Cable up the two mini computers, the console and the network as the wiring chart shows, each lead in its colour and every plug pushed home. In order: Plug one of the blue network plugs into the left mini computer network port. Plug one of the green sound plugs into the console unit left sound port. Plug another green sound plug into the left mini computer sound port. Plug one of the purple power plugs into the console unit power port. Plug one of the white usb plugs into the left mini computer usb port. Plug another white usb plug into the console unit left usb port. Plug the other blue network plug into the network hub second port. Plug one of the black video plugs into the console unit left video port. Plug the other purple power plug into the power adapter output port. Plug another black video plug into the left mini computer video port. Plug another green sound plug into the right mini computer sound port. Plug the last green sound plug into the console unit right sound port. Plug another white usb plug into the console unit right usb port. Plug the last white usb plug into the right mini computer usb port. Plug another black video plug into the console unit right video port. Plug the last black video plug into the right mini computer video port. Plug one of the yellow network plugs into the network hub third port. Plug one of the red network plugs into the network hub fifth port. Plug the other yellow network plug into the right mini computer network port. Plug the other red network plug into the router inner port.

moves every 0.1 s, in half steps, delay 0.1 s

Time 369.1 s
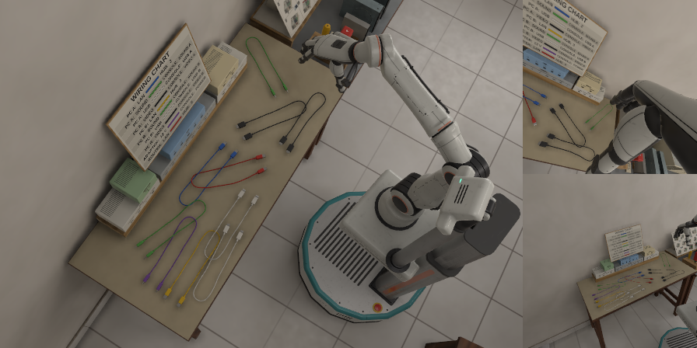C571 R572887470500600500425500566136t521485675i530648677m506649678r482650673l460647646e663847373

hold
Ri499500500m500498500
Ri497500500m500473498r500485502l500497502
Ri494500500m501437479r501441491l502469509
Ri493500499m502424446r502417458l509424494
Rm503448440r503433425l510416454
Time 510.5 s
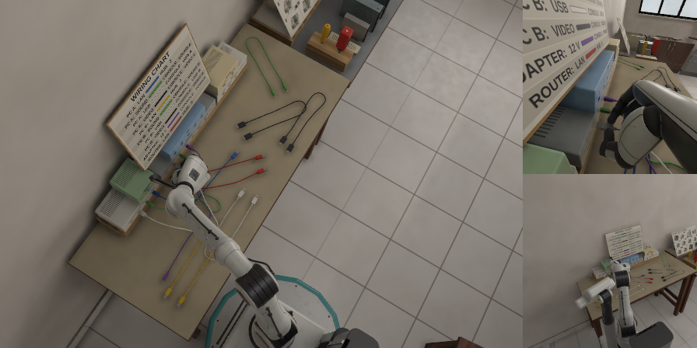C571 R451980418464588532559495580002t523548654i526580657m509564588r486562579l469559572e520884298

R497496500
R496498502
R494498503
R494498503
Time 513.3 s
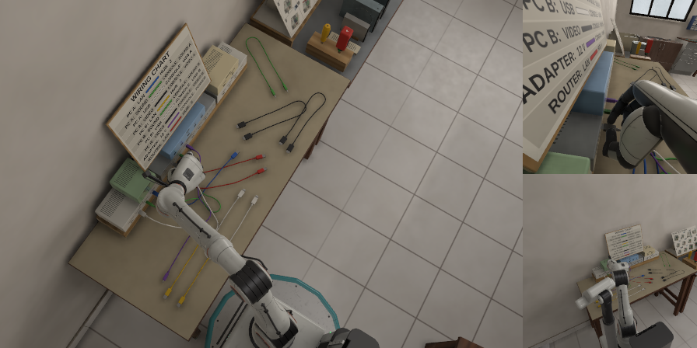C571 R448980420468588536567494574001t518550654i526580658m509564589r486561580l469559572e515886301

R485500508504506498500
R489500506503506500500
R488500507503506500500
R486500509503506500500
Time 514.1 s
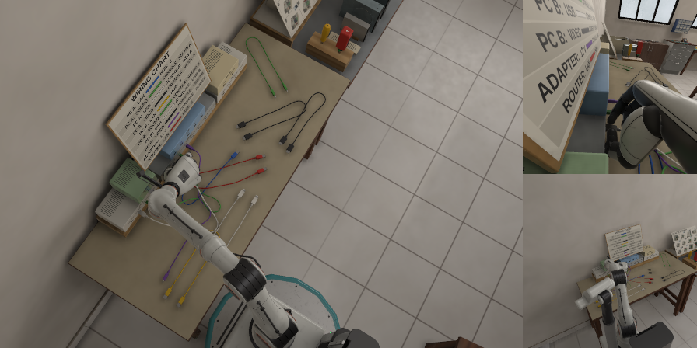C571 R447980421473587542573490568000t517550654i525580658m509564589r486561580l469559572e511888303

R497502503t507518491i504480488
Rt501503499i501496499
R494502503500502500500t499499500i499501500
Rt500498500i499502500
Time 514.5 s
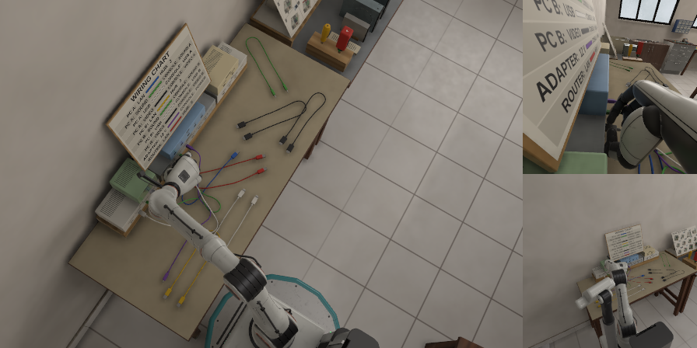C571 R447980421472587542572490568000t517550654i527580659m509564589r486561580l469559572e512888303

R500504497t500497500i499503500
R510498493t500496500i499503500
R524480489500506500500t503491501i499510499m500499505r500498503l501498503
R539462487499512501500t505495501i499508498m500499508r500497505l500499505
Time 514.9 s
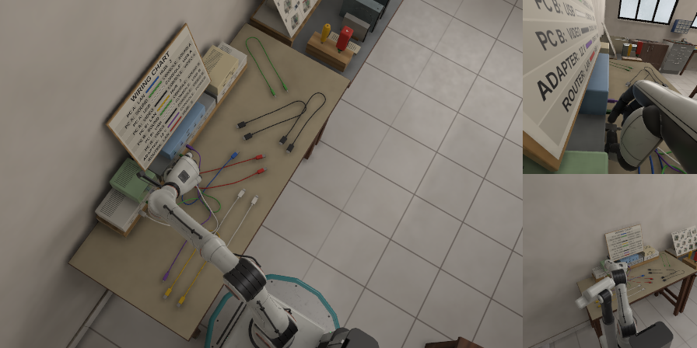C571 R447979420473587542573490568006t517547653i525584658m509564589r486561580l469559572e512888302

R549468494497522500500t506499501i500504499m500499508r500497509l501496506
R554484504496532502500t504501500m500500508r500498507l501498507
R550496511496536502500t502499500i500501500m500499508r500500505l501499506
R549500513496536502500r500500503l500501504
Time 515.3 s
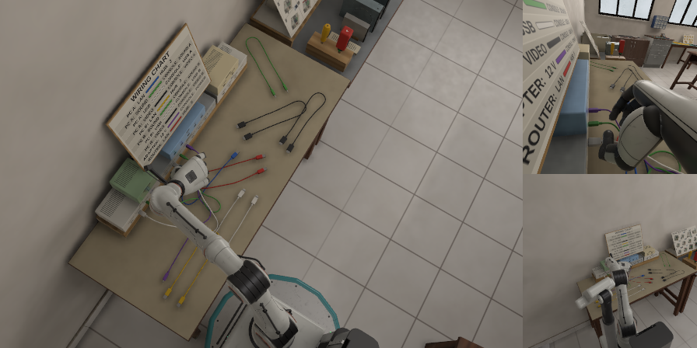C571 R458974420480587545585492553012t523543654i525591657m509562600r486558589l470555581e514887301

R547502511496538502500t501499500i500501499r500500503l500500502
R549502513497538503500m500500501l501500502
R549500513497538503500r500499502l501500501
R547500514497538503500
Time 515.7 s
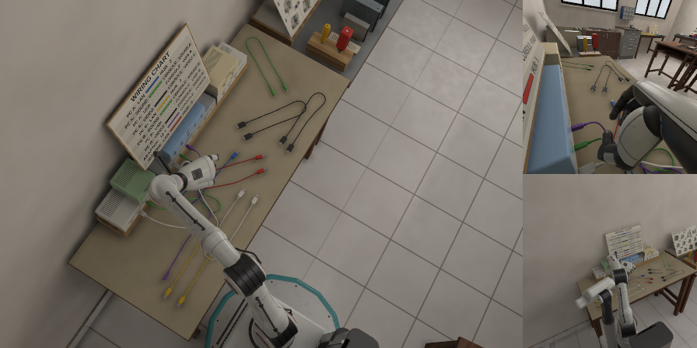C571 R469974423490588547596496528014t524542654i525592656m509562605r486558593l470556584e512889306

R547500514499538501500
R547500514499538501500m500500501
R546502513497536503500
R549506513499536504500
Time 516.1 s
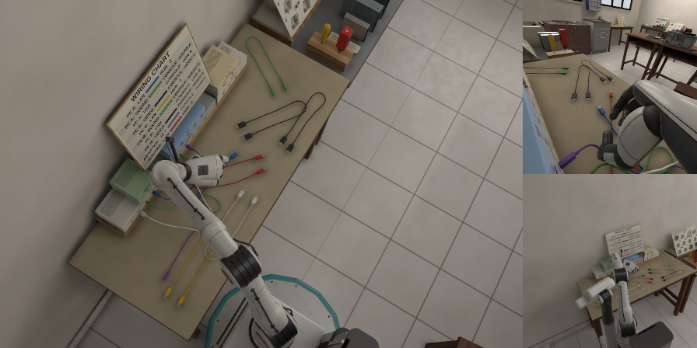C571 R480974426502588547600498500014t524542654i525592656m509561605r486557594l470556585e509894313

R549514513500538503500
R547522514500538503500
R547532514500536503500
R547538514500534503500
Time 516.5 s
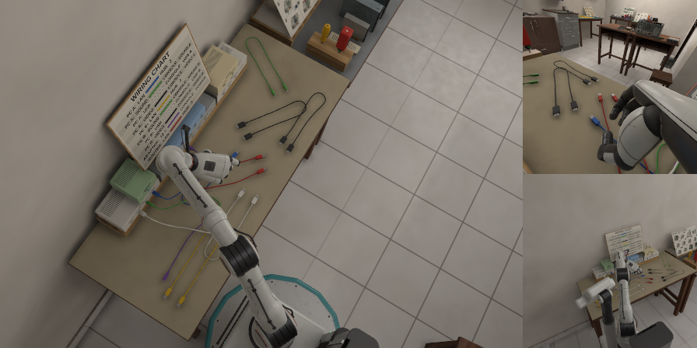C571 R490978429512589544596501472014t524542654i525592656m509561605r486557594l470556585e508899322

R539542512500528503500
R527542506500520503500
R513526501500510500500
R504506498
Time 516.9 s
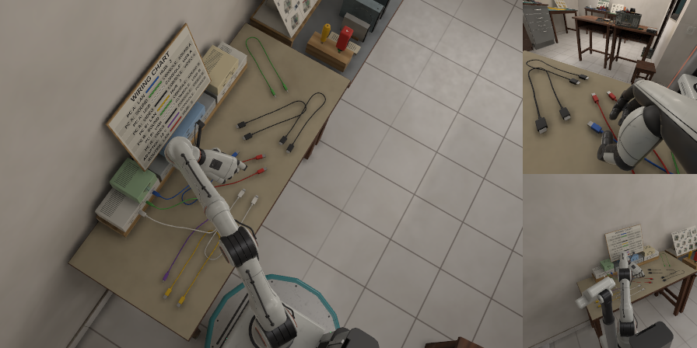C571 R498988431518589541589503454014t524542654i525592656m509561606r486557594l470556585e507906330

R501496499500500500500
hold
R503500503
R512512517501496501500
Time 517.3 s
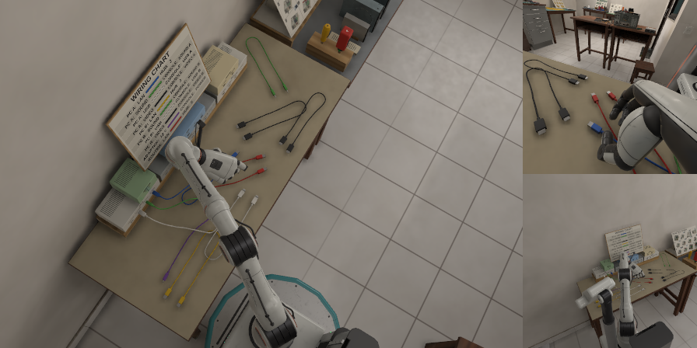C571 R498988431519589541589503454014t524542654i525592656m509561606r486557594l470556585e507907331

R521526533501494501500
R519536529
R509536514500496500500
R503520503
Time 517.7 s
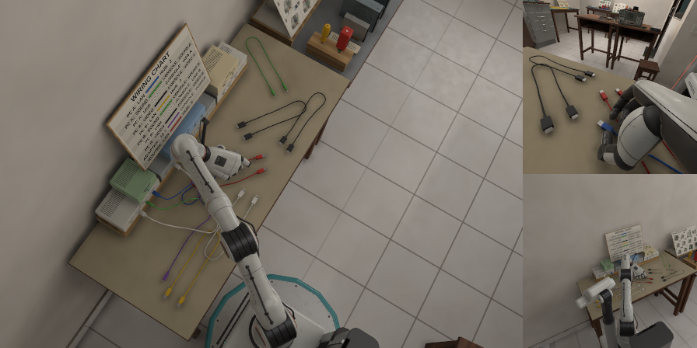C571 R501994437517589541590503456014t524542654i525592656m509561606r486557594l470556585e508910334

hold
R500498497
hold
hold
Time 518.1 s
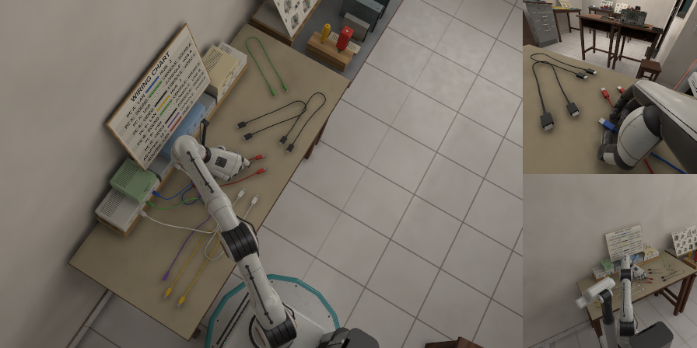C571 R501996437517589542590503457014t524542654i525592656m509561606r486557594l470556585e507910334

hold
Ri499499501
R500498497
hold
R500500497
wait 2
Rt500505500i501495500
R500502497
Ri501495500
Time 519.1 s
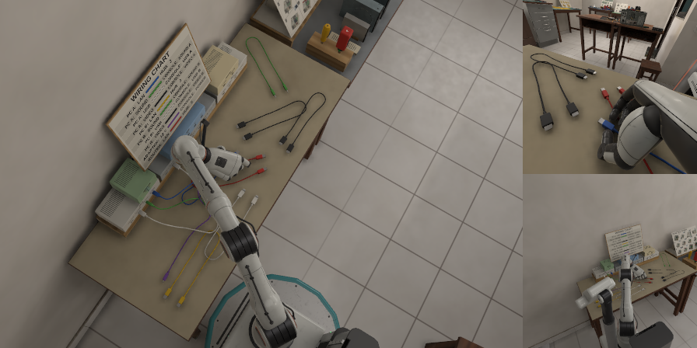C571 R501996437517589542590503457009t524545654i525589657m509561606r486557594l470556585e507910334

Rt500502500i500495500
Rt500502500i500495500
Rt500502500i500495500
Rt500503500i501495500
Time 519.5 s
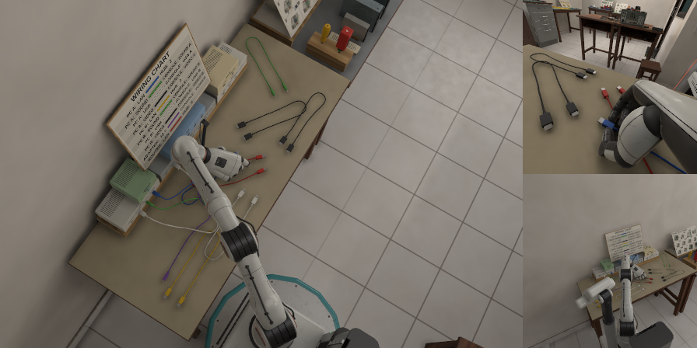C571 R501996437517589542590503457003t525548654i525583657m509561605r486557594l470556585e507910334

Rt500499500i500499500
Rt500503498i500497498m500500499r500501499l500500499
Rt501507497i501493497m500500496r500500496l500500496
Rt501510496i502491496m500499495r500500496l501500496
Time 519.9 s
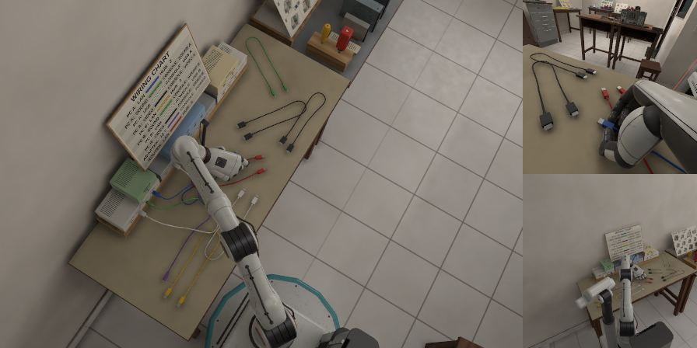C571 R501996437517589542590503457002t524549654i526582656m509561605r486557593l470556584e507910334

Rm500500495r500500496l501501496
Rm500500495r500500496l501501496
Rt501505499i500494498m500500495r500500496
Rt501503500i500496499m500500496r500501496l500501497
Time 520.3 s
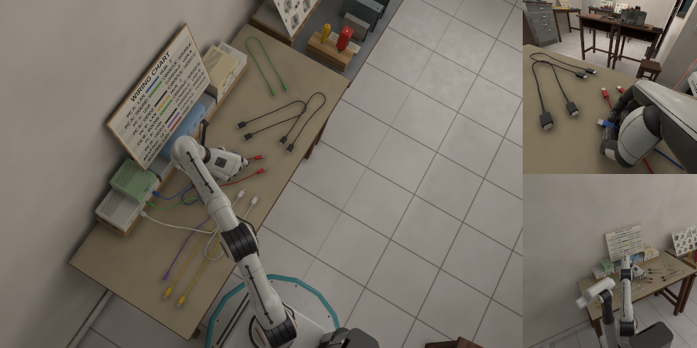C571 R501996437517589542590503457000t524550653i526581656m509561598r486557587l470557578e507910334

Rm500500496r499501496l500501497
Rt501505498i501494497m500500496r499501496l500501497
Rt501507498i501493497m500501496l500501497
Rt501508497r500502498
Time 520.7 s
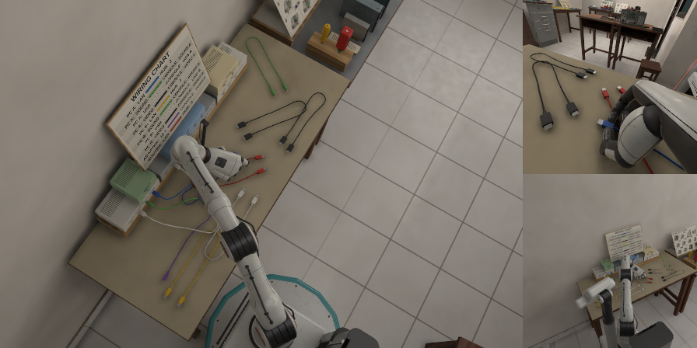C571 R501996437517589542590503457000t524550654i526581657m509561592r486558582l469558574e507910334

Ri501492496m500502498r500502498l500501498
Rt502509497i502491496m500502498
R500488497t502513494i502487493m500501499r499502499
R498464496501496501500t502514494i503486493
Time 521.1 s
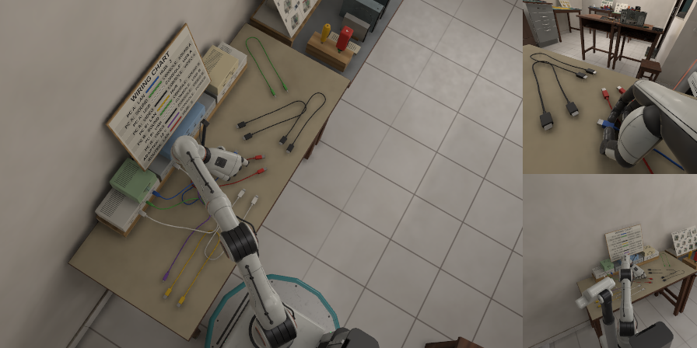C571 R501996437517589542590503457000t524550654i526580657m509564589r486560580l469559572e507910334

R493442493501486501500t502511496i502489495
R485430486500472500500t502509497i502491496m500500499r500501499
R480436484500464497500t502510496i502489495
R478442482501462499500t502512495i502488494
